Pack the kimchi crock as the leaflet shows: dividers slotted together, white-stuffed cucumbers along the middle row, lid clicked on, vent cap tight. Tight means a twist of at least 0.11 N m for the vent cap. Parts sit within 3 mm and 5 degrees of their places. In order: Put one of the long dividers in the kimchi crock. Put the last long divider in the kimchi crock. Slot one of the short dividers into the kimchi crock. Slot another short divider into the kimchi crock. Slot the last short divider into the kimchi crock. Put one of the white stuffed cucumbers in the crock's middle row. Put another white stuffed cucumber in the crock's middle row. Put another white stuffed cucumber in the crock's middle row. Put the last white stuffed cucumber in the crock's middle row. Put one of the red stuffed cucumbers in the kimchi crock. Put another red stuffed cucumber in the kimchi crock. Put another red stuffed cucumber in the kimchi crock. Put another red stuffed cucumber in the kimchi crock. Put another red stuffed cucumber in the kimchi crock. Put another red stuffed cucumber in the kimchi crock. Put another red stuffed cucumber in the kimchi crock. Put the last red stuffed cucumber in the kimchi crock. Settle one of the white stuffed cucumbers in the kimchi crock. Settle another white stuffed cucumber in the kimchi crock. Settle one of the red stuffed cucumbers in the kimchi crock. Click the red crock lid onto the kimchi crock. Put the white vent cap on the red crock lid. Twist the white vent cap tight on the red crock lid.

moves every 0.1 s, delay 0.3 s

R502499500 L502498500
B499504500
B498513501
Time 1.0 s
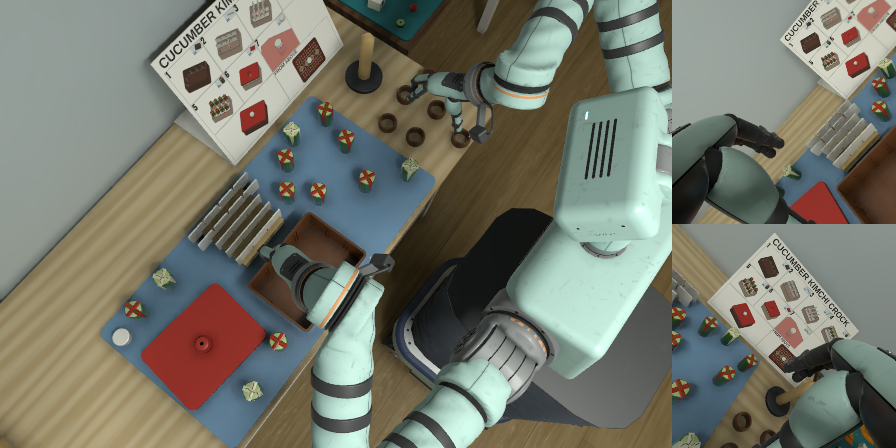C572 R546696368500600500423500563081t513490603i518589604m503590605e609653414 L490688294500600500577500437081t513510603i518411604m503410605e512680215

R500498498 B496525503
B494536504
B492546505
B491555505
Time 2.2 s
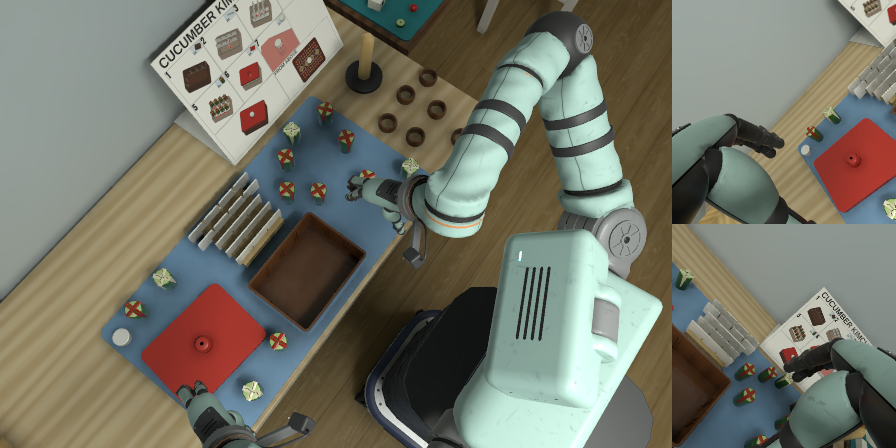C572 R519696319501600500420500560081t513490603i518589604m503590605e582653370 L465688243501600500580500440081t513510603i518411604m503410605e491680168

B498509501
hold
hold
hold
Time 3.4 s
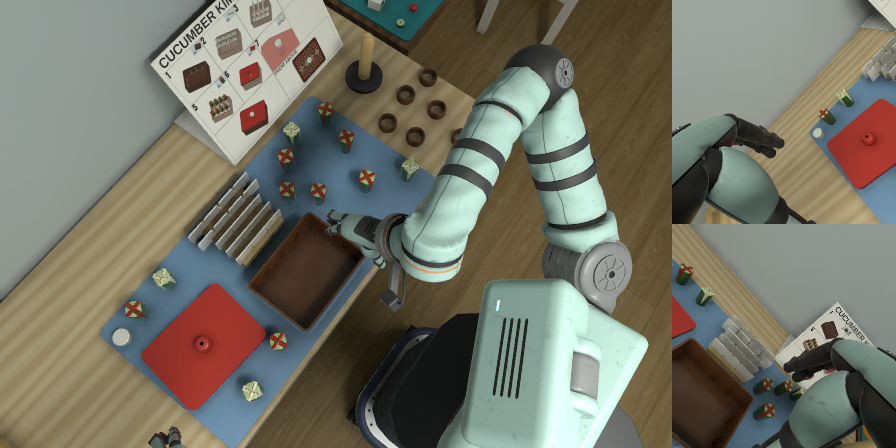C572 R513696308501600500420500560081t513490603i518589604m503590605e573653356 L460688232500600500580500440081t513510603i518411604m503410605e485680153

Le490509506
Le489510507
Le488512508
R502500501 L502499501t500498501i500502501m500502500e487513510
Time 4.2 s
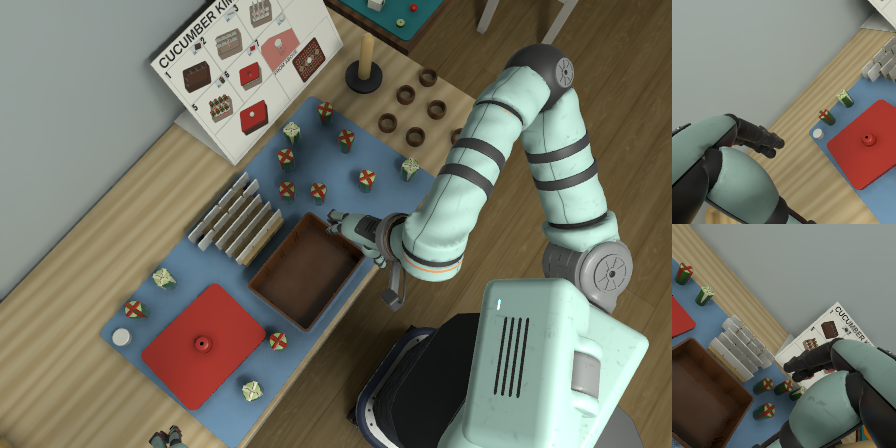C572 R513697309501600500420500559081t513490603i518589604m503590605e573653356 L460688233500600500580500440081t513509604i518412605m503411605e478687158

R509534553500495501500 L494527557t500488500i500511500m500512500e465523553
R510535553500495501500 L494528557t500487500i500512500m500512500
R510534551500495500500 L494528556t500487500i500511500m500512500
R510534550500495500500 L494529556t500489500i500512500m500512500
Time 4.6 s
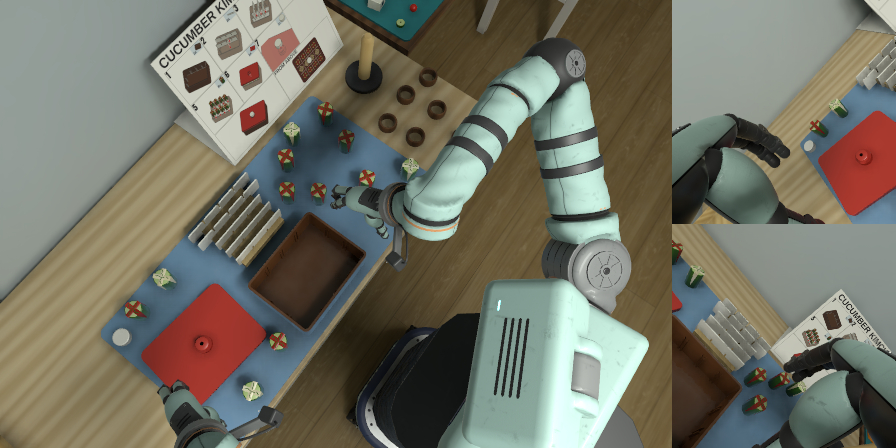C572 R515709326501600500417500556081t513490603i518589604m503590605e584663366 L457698251501600499580499440057t513495604i518426605m504426605e470688169

R509534551500495501500 L493529556t500490500i500512500m500512500e489532557
R509534550501496501500 L493529556t500491500i500506500m500505500e495534556
R507527541501497500500 L493530556t500497500i500505500m500505500e501533554
R505519529500498500500 L492530556t500496500e507531553
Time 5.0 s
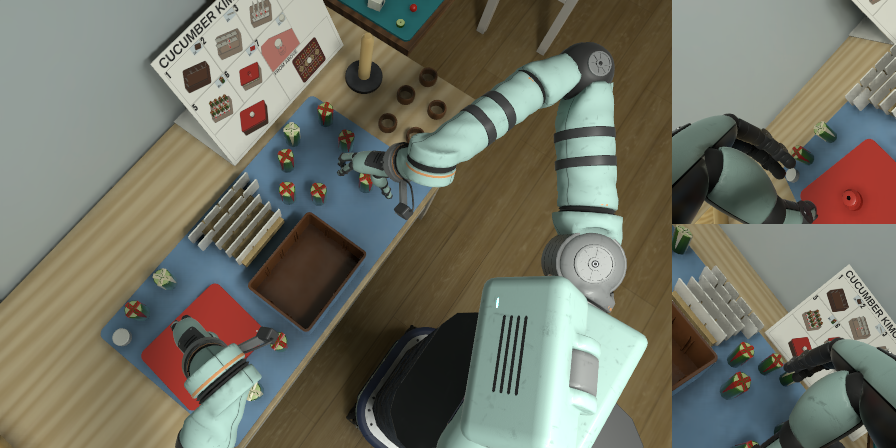C572 R518725349500600499413501549081t513490603i518589604m503590605e602676374 L453711275501600499580499440029t513482605i518440606m504440605e459698193

R503509515 L492530555t500495498i500506498m500503499
L493530554t500499500i500501500m500501500
L493530554t500499500
R500498498 L492530555
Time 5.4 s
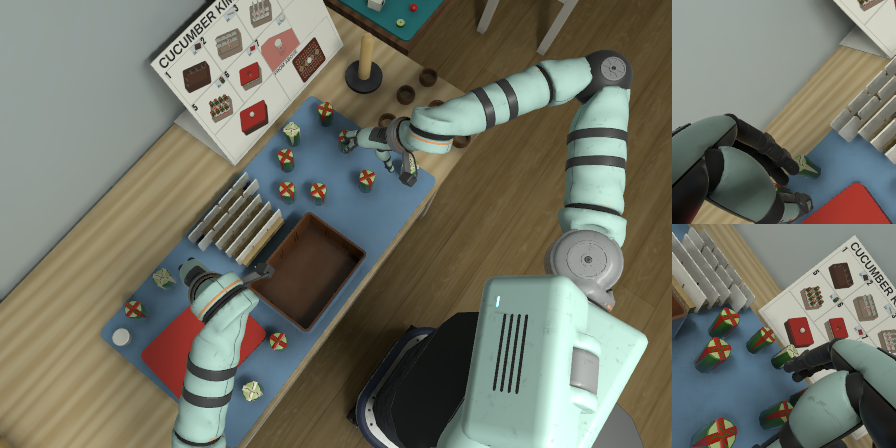C572 R521736365500600499411501545081t513490603i518589604m503590605e613682375 L449724301501600499580498440016t513476605i518447606m504447605e459710217

L492530555
L492530554
L492530551
L493531548
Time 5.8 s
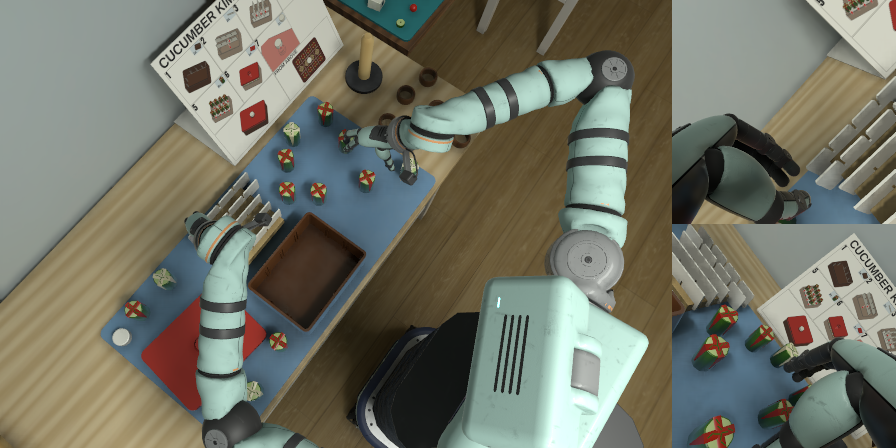C572 R521737366500600500411500545081t513490603i518589604m503590605e614682375 L445737325501600498580498440014t513474604i518447606m504447605e466716238

L495530532
L498527513
R500498498 L499518502
L499507498
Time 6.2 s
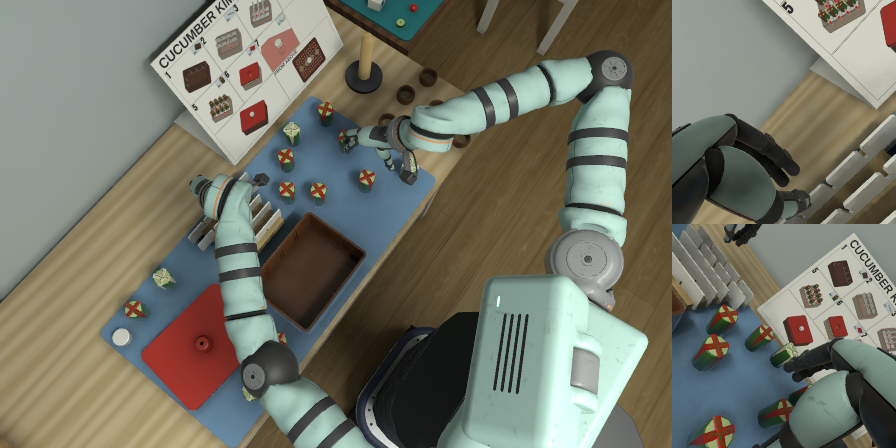C572 R521737366500600500411500545081t513490603i518589604m503590605e614682375 L442751348501600498580498440014t513474604i518447606m504447605e480713260

hold
hold
hold
hold
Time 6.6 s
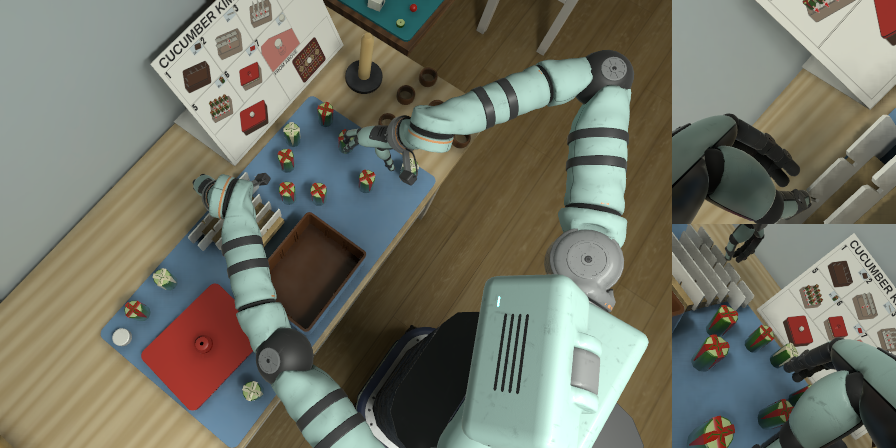C572 R521737366500600500411500545081t513490603i518589604m503590605e613682375 L441757350500600500580500440014t513474604i518447606m504447605e485713265

R500498498
R500497497
R500496497
hold
hold
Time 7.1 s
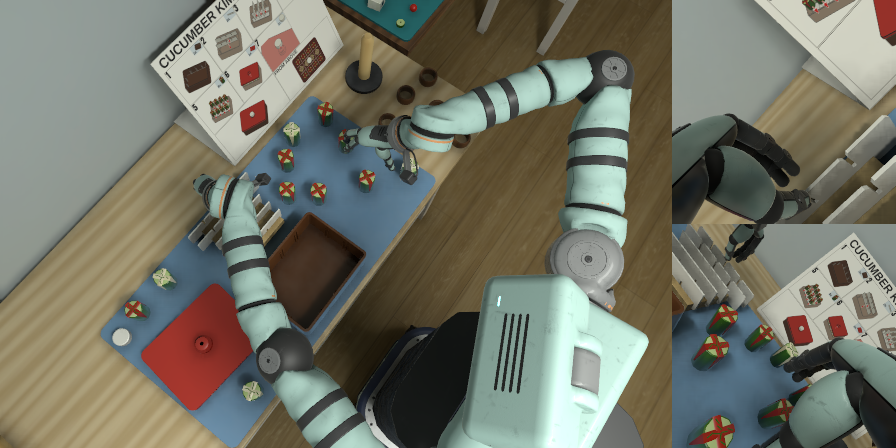C572 R521737366500600500411500545081t513490603i518589604m503590605e613682375 L441757350500600500580500440014t513474604i518447606m504447605e485713265

hold
L501498497
L500498496
hold
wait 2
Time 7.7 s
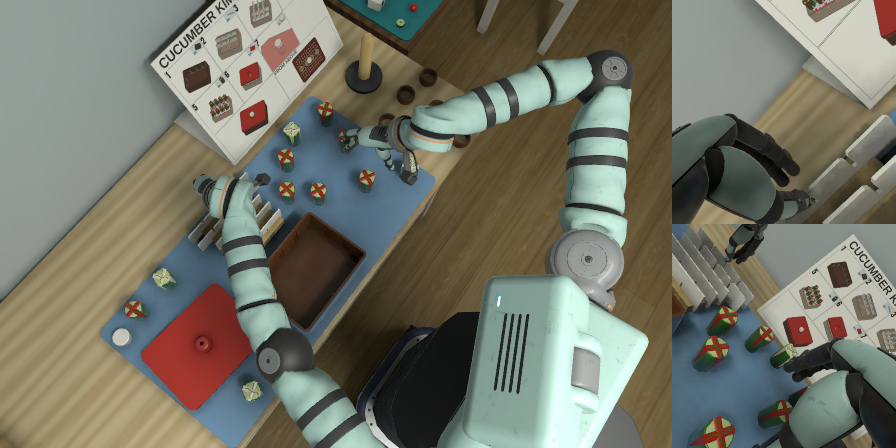C572 R521736365500600500411500545081t513490603i518589604m503590605e613682375 L441757350500600500580500440014t513474604i518447606m504447605e485713265

hold
L502509497t500498500i500504500m500503500
L502518496t500496500i500506500m500505500
L501514496t500496500i500506500m500506500
L500507497t500496500i500507500m500506500
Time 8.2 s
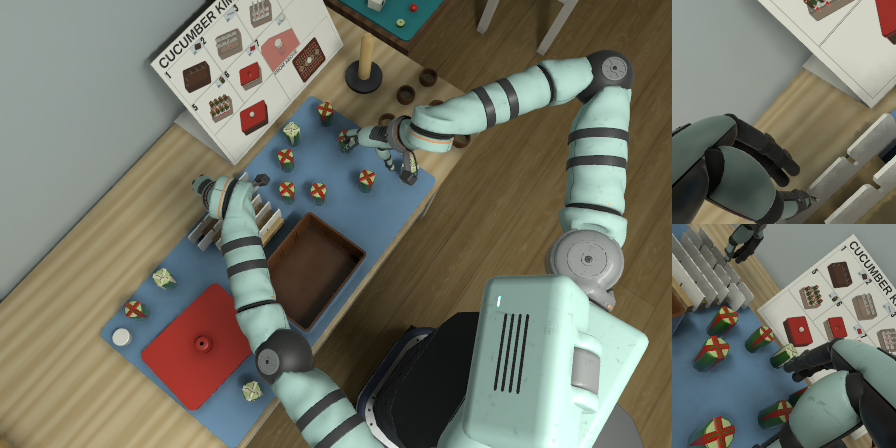C572 R521736365500600500411500545081t513490603i518589604m503590605e613682375 L441758350500600500580500440014t513474604i518447606m504447605e485713265

L501502497t500496500i500507499m500506499
Lt500496500i500505499m500505499
Lt500499500m500501500
L501496497t501494497i499504498m500501499
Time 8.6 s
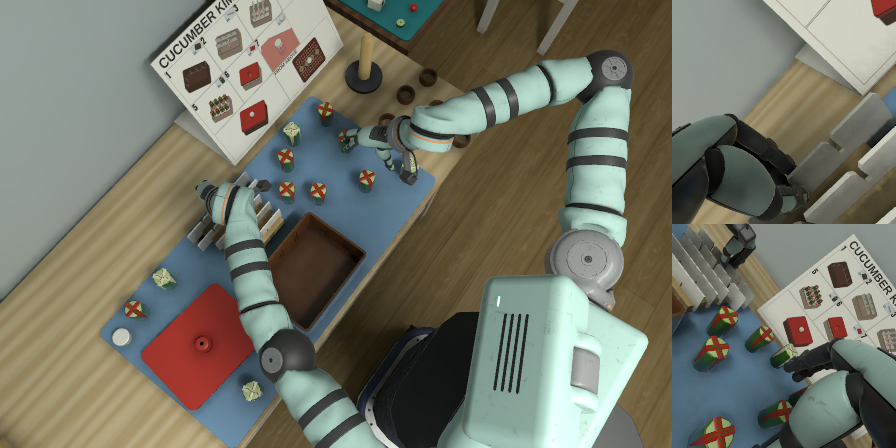C572 R521736365500600500411500545081t513490603i518589604m503590605e613682375 L441764350500600500580500440003t513470604i518454606m504454606e486716265

L501489497t501492497i499506498
L501479497
L501468497t501492498i500507498m500503499
L504461496
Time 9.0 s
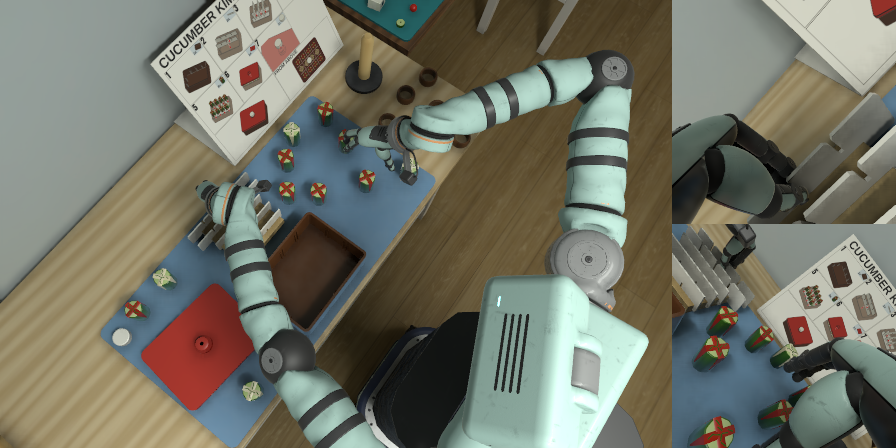C572 R521736365500600500411500545081t513490603i518589604m503590605e613682375 L441763350500600500580500440000t513469604i518457605m504456605e486716265

L514459489e484494487
L526464479e478505477
L538479469e479518472
L547493463e484525472
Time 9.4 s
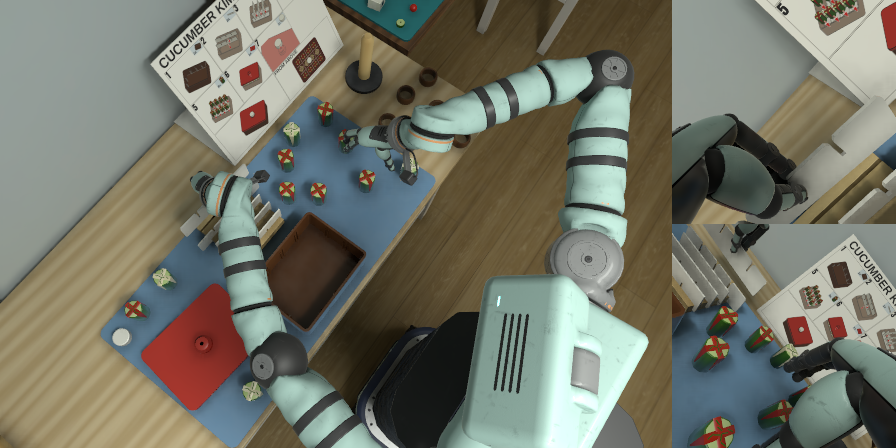C572 R521736365500600500411500545081t513490603i518589604m503590605e613682375 L442750349500600500580500440000t513468604i518458606m503456605e483712264

L551500461
L551502460
L551502461
L549502463498499499500
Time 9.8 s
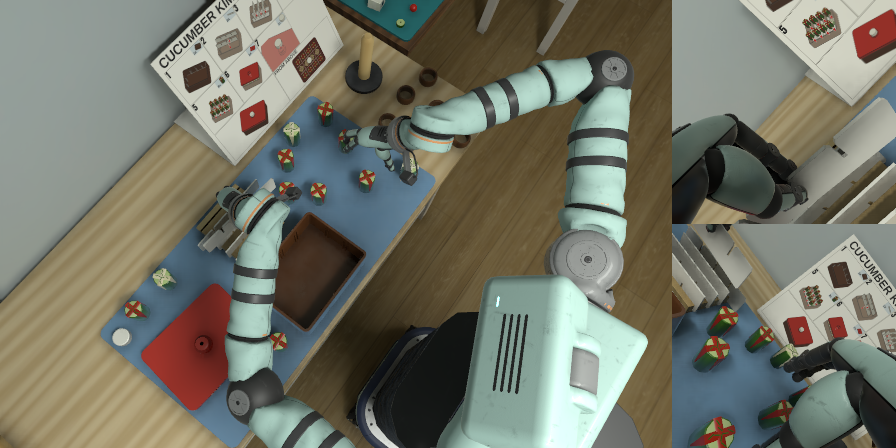C572 R521736365500600500411500545081t513490603i518589604m503590605e613682375 L460742336499600501580501440000t513469605i518458605m503456605e474719251

L539501470
L528500479
L515500489
L505500495
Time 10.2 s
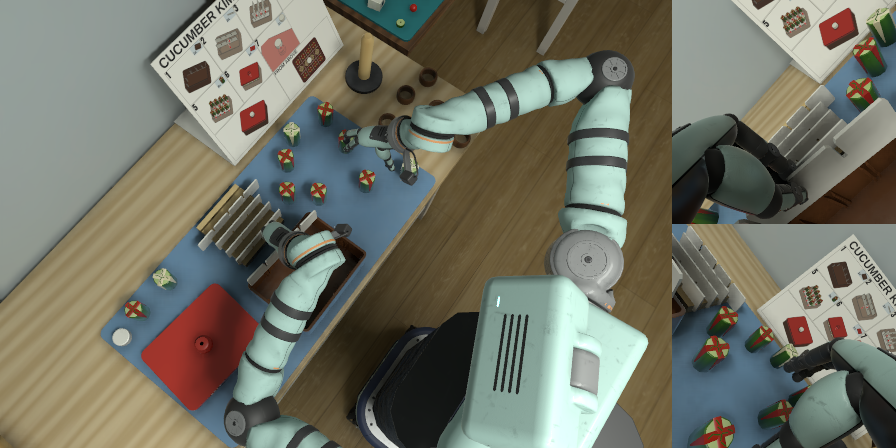C572 R521736365500600500411500545081t513490603i518589604m503590605e613682375 L481743320499600501581502441000t513469605i518458605m503456605e472728242

hold
hold
hold
hold
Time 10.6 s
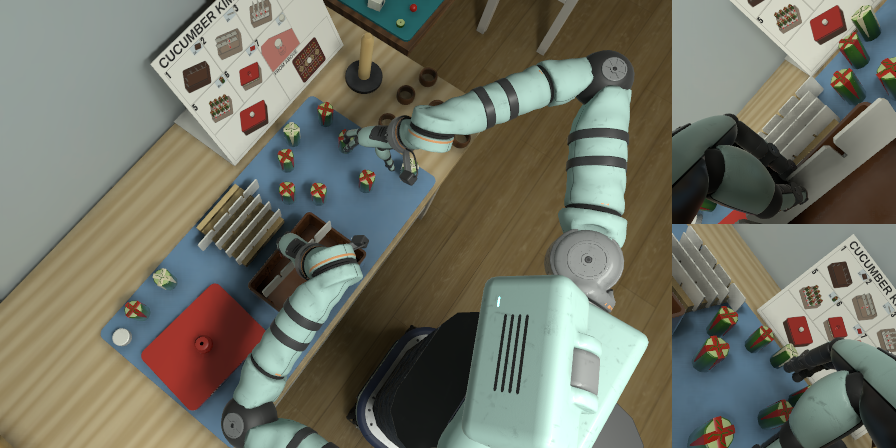C572 R521736365500600500411500545081t513490603i518589604m503590605e613682375 L486744316500600500581500441000t513469605i518458605m503456605e471727241

L501497498
hold
L501497498
hold
hold
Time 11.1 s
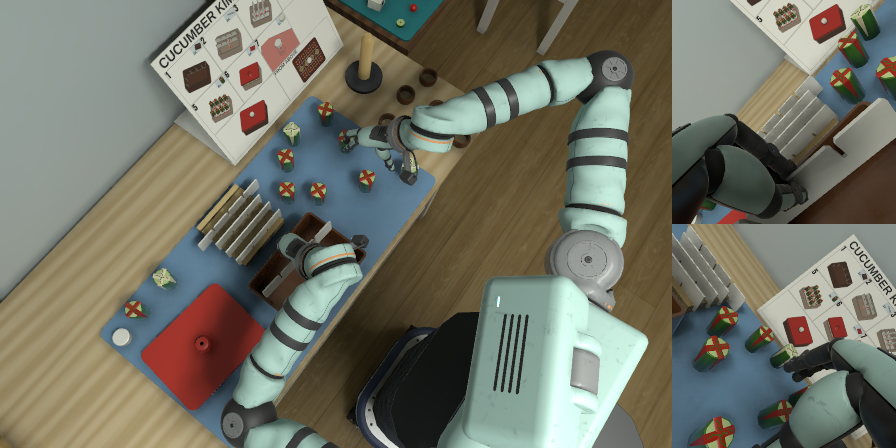C572 R521736365500600500411500545081t513490603i518589604m503590605e613682375 L486744316500600500581500441000t513469605i518458605m503456605e471727241

L501507499503505503500t501491497i499504499
L501515499505510505500
L501515499
L500511499501501501500
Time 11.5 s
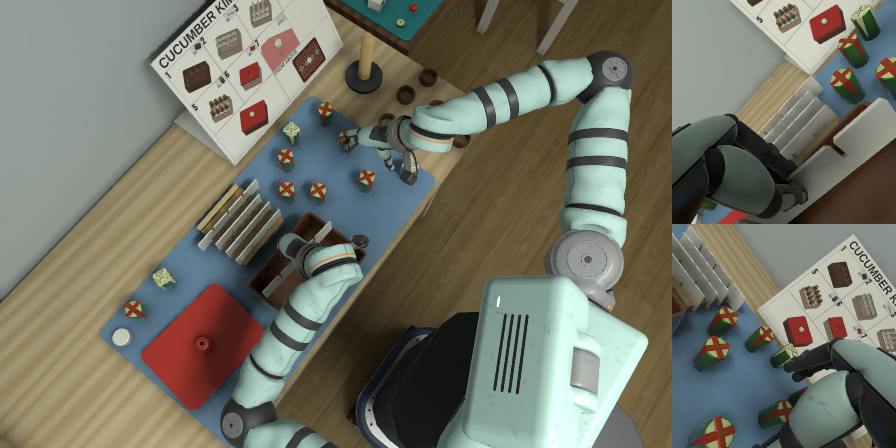C572 R521736365500600500411500545081t513490603i518589604m503590605e613682375 L486744316499600500580501440000t513469605i518458605m503456605e470726241

L500505499501491501500
L501501499501483501500
L501499499500487500500
hold
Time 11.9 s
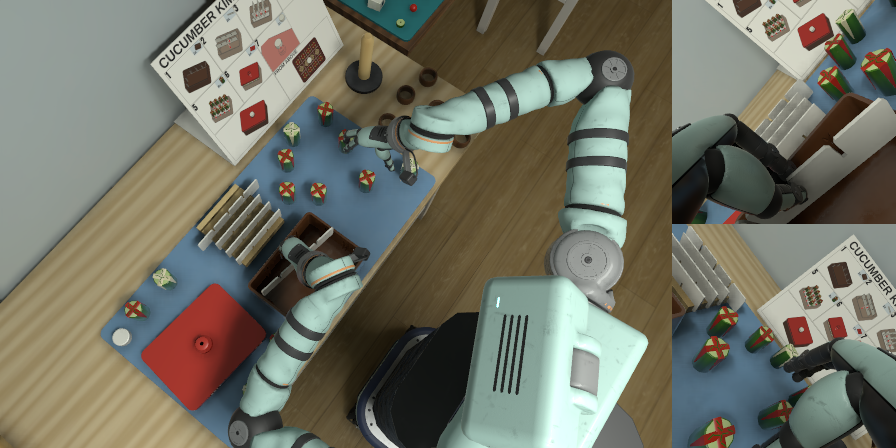C572 R521736365500600500411500545081t513490603i518589604m503590605e613682375 L486750316495600504576506436000t513469605i518458605m503456605e472734238

hold
hold
hold
L501499499500501499500
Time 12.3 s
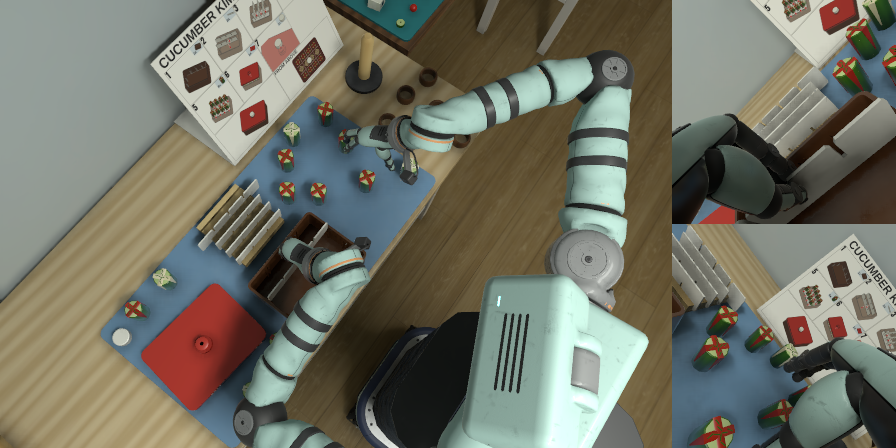C572 R521736366500600500411500545081t513490603i518589604m503590605e613682375 L486751316494600503585507448000t513469605i518458605m503456605e474734241

L500501499
L500503498500501499500
L501505498
L501506498
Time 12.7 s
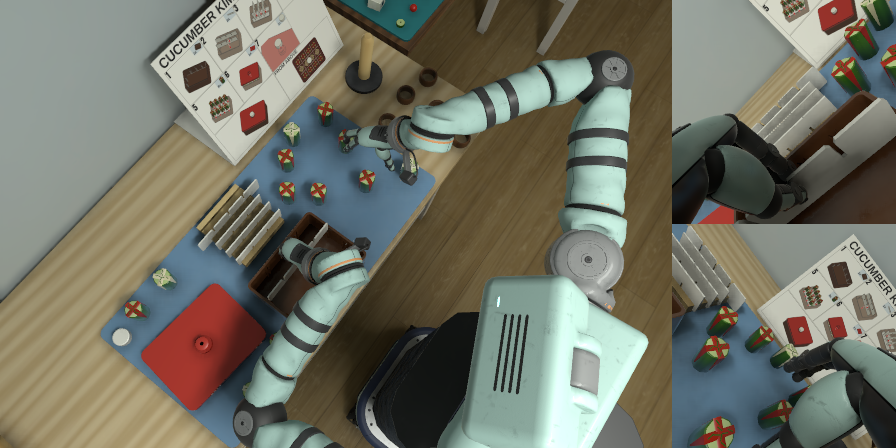C572 R521736365500600500411500545081t513490603i518589604m503590605e613682375 L486751316495600503585506447000t513469605i518458605m503456605e474734241

L500505499
L500502499
hold
hold
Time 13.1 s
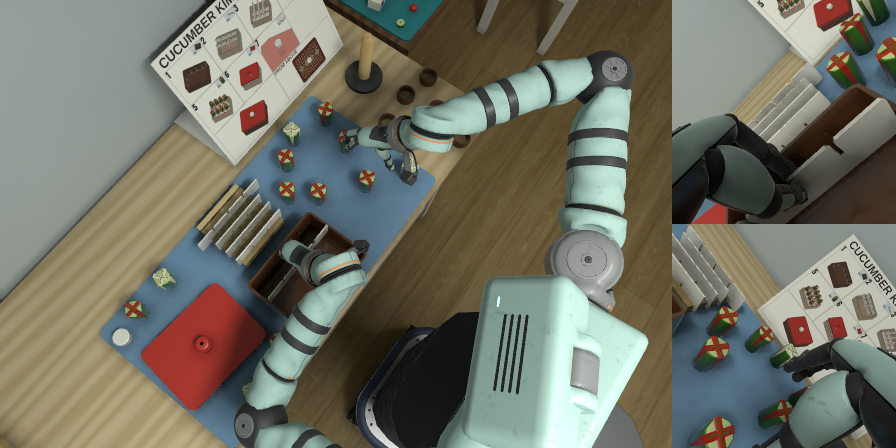C572 R521736365500600500411500545081t513490603i518589604m503590605e613682375 L486754316496600503584505447000t513469605i518458605m503456605e474736240

L501506498
L501513498
L500515499
L501515499
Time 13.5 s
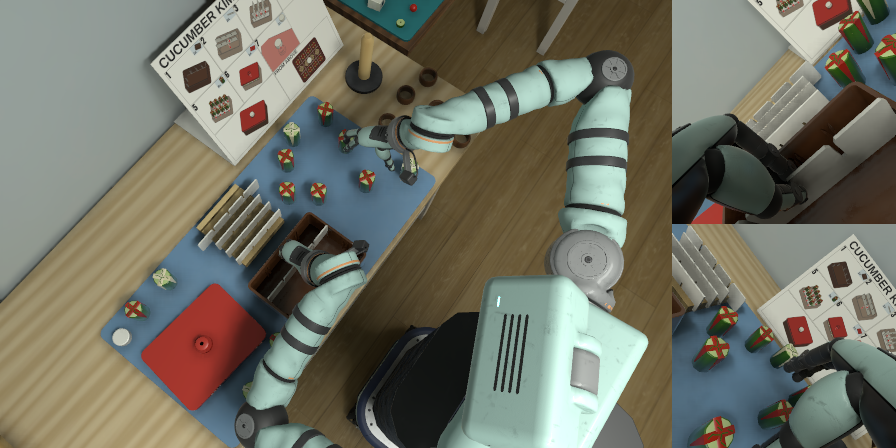C572 R521736365500600500411500545081t513490603i518589604m503590605e613682375 L486755316496600503584505447000t513469605i518458605m503456605e475736240

L501512499500500499500
L501508498
L500503498
hold
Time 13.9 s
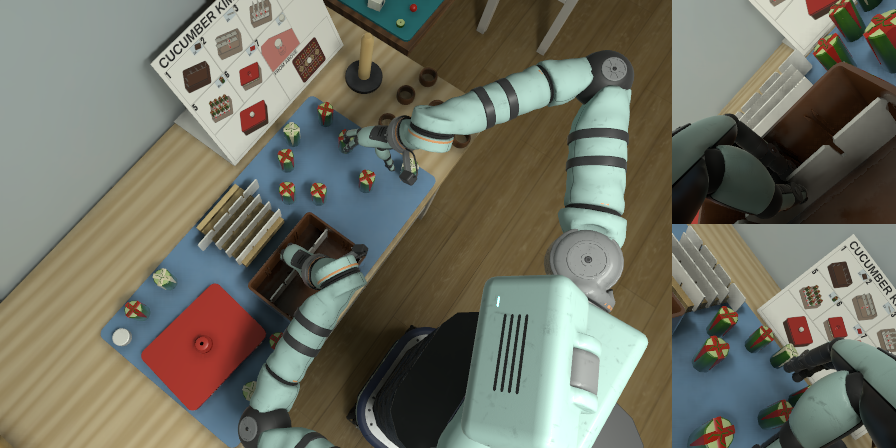C572 R521736365500600500411500545081t513490603i518589604m503590605e613682375 L486762317496600503584505447000t513468604i518458606m503456605e476740238

hold
Lt501495498i500502499m500502499
Lt499500500i500499500m500501500
Lt500501500m500499500
Lt500501500i500498501m500498500
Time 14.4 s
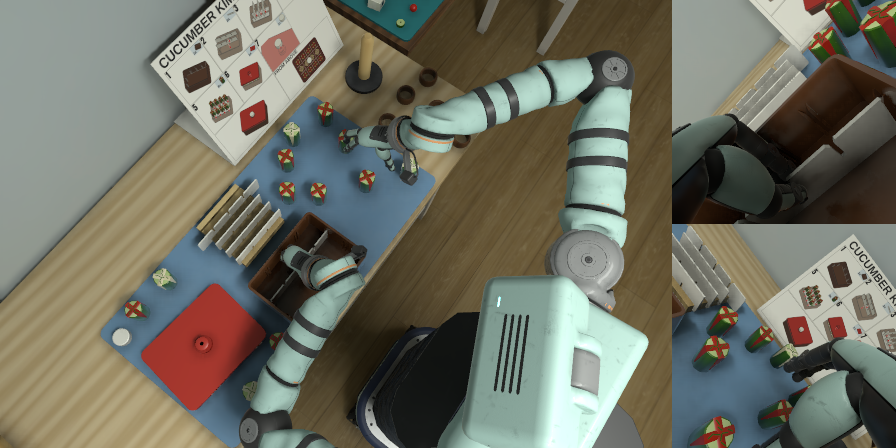C572 R521736365500600500411500545081t513490603i518589604m503590605e613682375 L486764316497600503584504447000t513468604i518458606m503456605e476741237

Lt500502500i500497501m500497500
Lt500503500i500494501m500496500
Lt500507500i500489500m500493500
Lt500504500
Lt500501500
Li500497499
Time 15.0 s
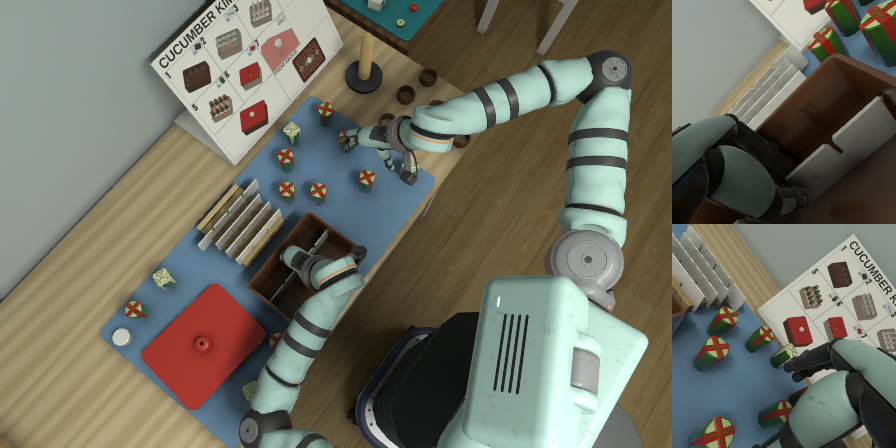C572 R521736365500600500411500545081t513490603i518589604m503590605e613682375 L486764316497600503584504446006t512472605i518455606m503452605e476741237

hold
hold
Li500501500
hold
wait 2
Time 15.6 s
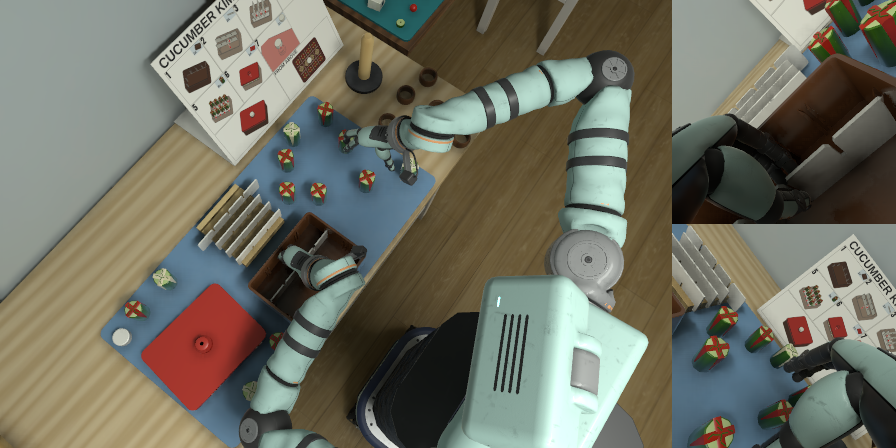C572 R521736365500600500411500545081t513490603i518589604m503590605e613682375 L486764316497600503584504447014t512474605i518447605m503447605e476741237

L501496498
L501493498
L501486499
L501476499
L493470504
L481469513500501500500
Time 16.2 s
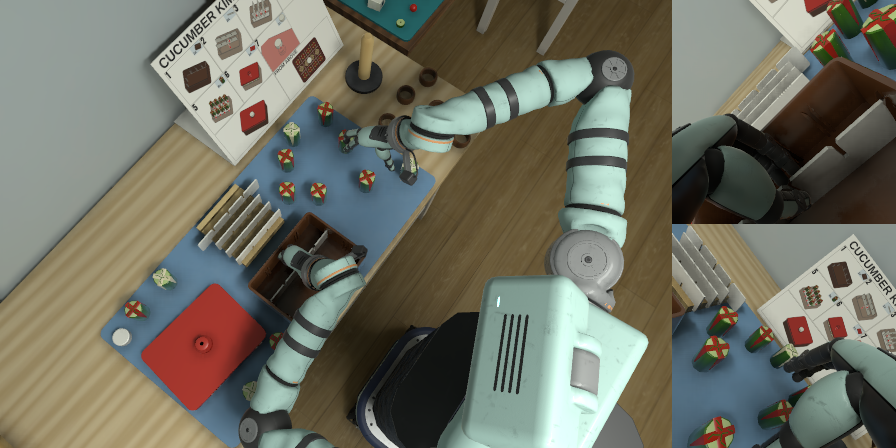C572 R521736365500600500411500545081t513490603i518589604m503590605e613682375 L486762316497600503584504446014t512474605i518448605m503447605e476740237

L468477522499502499500
L458490529499503499500
L452498533499503499500
L451500534500503500500
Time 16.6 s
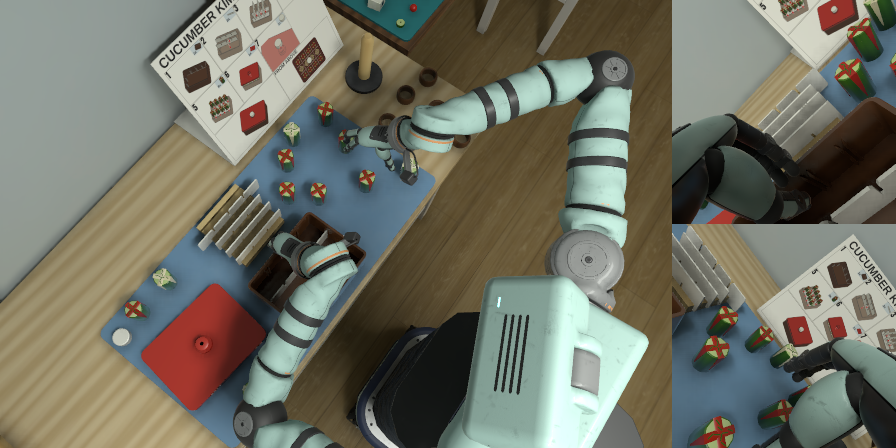C572 R521736365500600500411500545081t513490603i518589604m503590605e613682375 L480750321497600503584504446014t512474605i518448605m503447605e474734241

L452502533501502500500
L454504533501502500500
L464509525501502501500
L480517512
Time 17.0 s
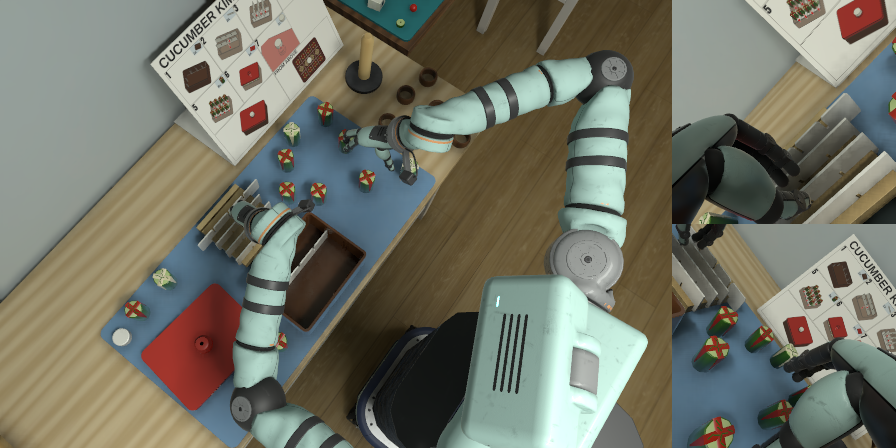C572 R521736365500600500411500545081t513490603i518589604m503590605e613682375 L460750336500600500582500442014t512474605i518448605m503447605e474726248

L492516503
L497507499
hold
hold
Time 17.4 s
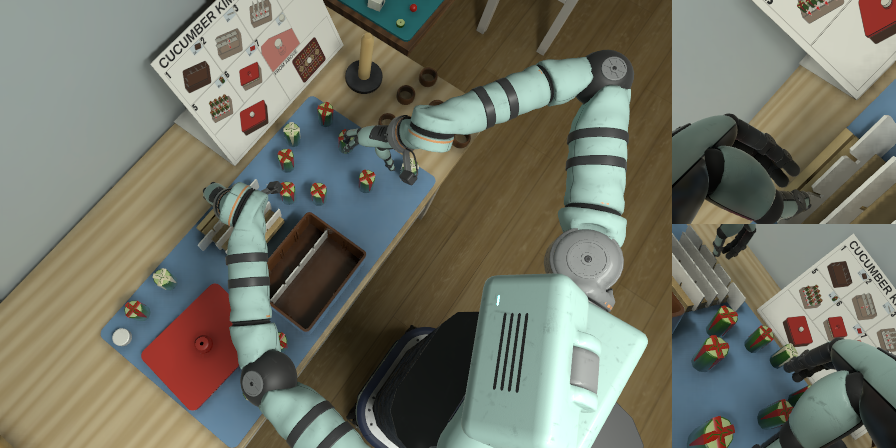C572 R521736366500600500411500545081t513490603i518589604m503590605e613682375 L447756345500600499581499441014t512474605i518448605m503447605e479719257

L501499498500500500500
L501505498t500494500i500506500m500505500
L501515498
L500517498i500506500m500505500
L500511498t500494500i500507500m500506500
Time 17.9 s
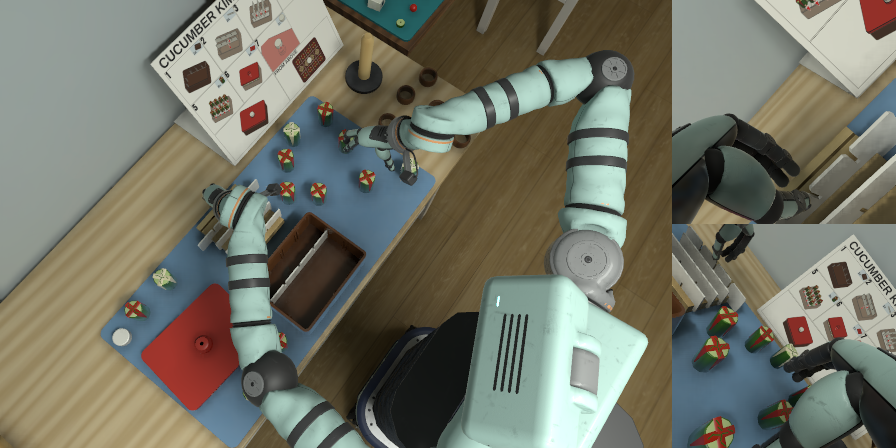C572 R521736365500600500411500545081t513490603i518589604m503590605e613682375 L447757345500600500581500441014t512474605i518448605m503447605e479720257

L501504498t500495500m500505500
Lt500499500m500505500
Lt501495498i499504498m500500499
Lt501491496i499506497m500501498
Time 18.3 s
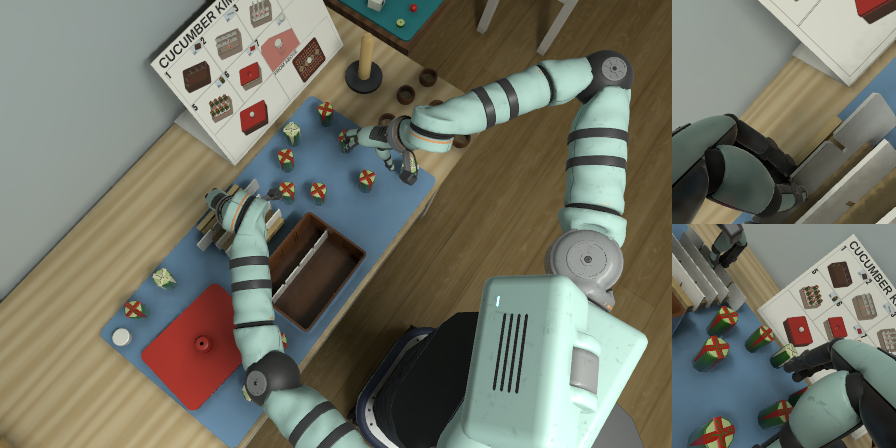C572 R521736365500600500411500545081t513490603i518589604m503590605e613682375 L446764345500600500581500441002t512468605i518454606m503453605e480723257

L500495499t501489496
L500486499i500506498m501503499
L501476498i500507498
L501469498e496484502
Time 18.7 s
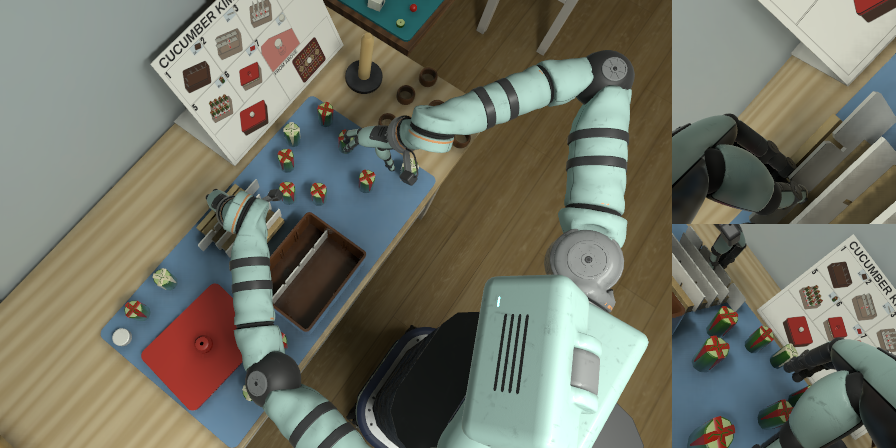C572 R521736365500600500411500545081t513490603i518589604m503590605e613682375 L447764345500600500581500441000t513468605i518456606m503455605e480723257

L505462495
L511456490
L523465481
L536483471
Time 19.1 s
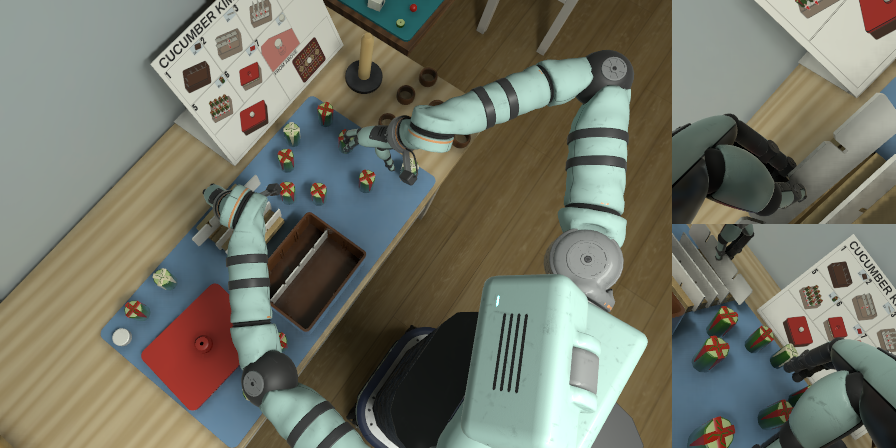C572 R521736365500600500411500545081t513490603i518589604m503590605e613682375 L447757345500600500581500441000t513467604i518456606m504455606e479719257

L544496465e490519478
L547500464
L547501464
L547501464
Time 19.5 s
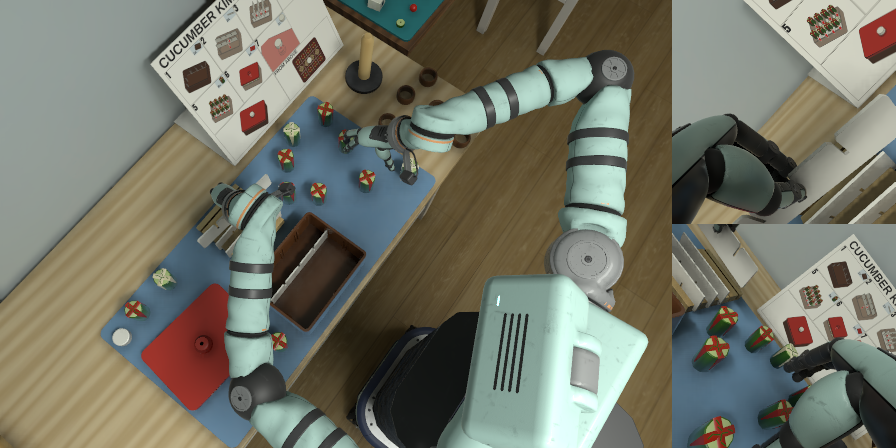C572 R521736365500600499411500545081t513490603i518589604m503590605e613682375 L456742338499600501580501441000t513467604i518456606m504454606e474720251

L547501464
L546501465e493494492
L540501470e489479494
L530500477e489472497
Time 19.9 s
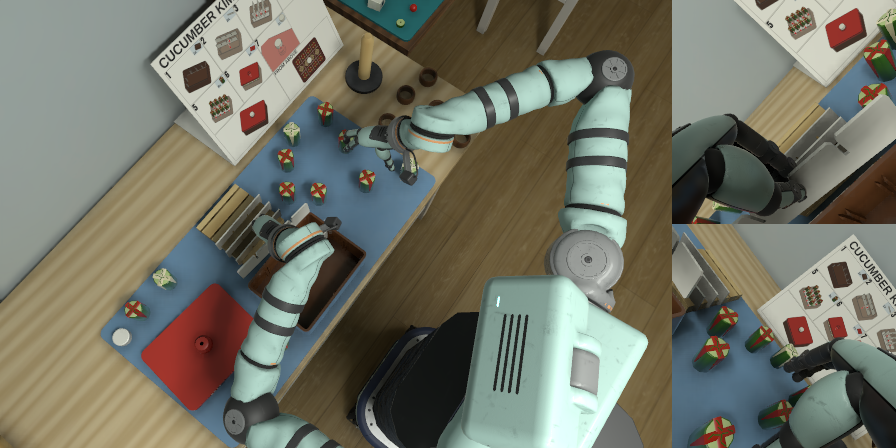C572 R521736365500600499411500545081t513490603i518589604m503590605e613682375 L477743322499600501580502441000t513467604i518456606m504454606e471727243

L518499485e492478499
L508499492e497491499
Le499499499
hold
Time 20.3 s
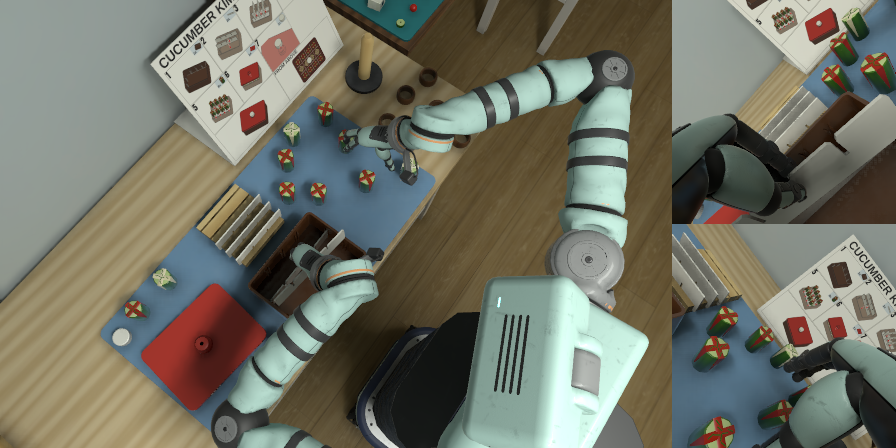C572 R521736365500600500411500545081t513490603i518589604m503590605e613682375 L494744310499600501580502441000t513467604i518456606m504454606e467720240

hold
L501507499504504505500
L502514498507508510500
L502514497505505508500
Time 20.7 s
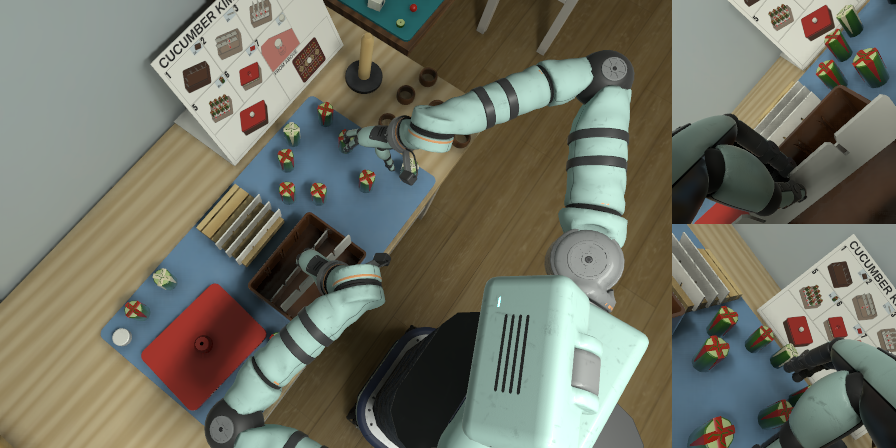C572 R521736365500600500411500545081t513490603i518589604m503590605e613682375 L495744309499600500581500441000t513467604i518456606m504454606e467717240

L502510498502500503500
L502505499501491500500e501495508
L501501499500484500500t502491498m500504498e499473517
L500499499500487500500
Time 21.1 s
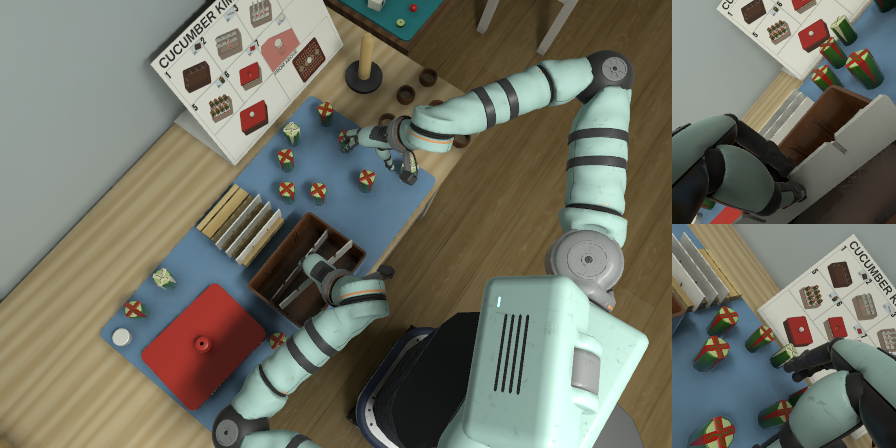C572 R521736365500600500411500545081t513490603i518589604m503590605e613682375 L495749308490599507576512436000t513467604i518456606m504454606e468725237

L501498499500495500500
L501498498
hold
hold
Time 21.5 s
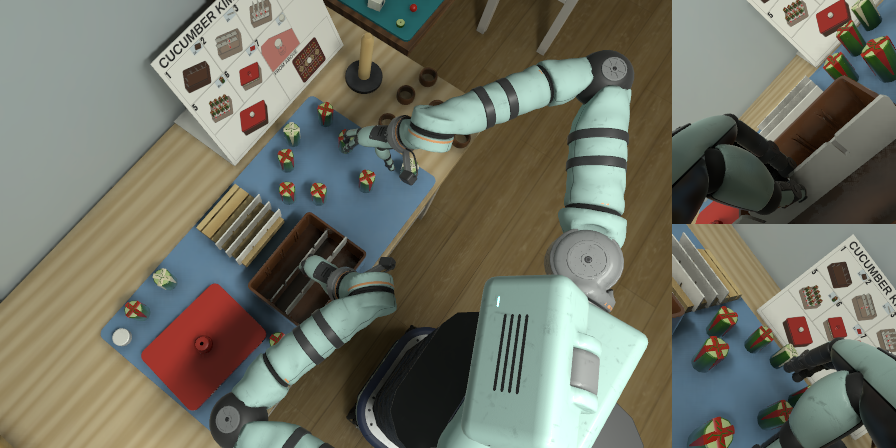C572 R521736366500600500411500545081t513490603i518589604m503590605e613682375 L496751309489599506585512449000t513467605i518456606m504455606e468718242

hold
L500499499500501498500
L499500499499502496500
L499503498
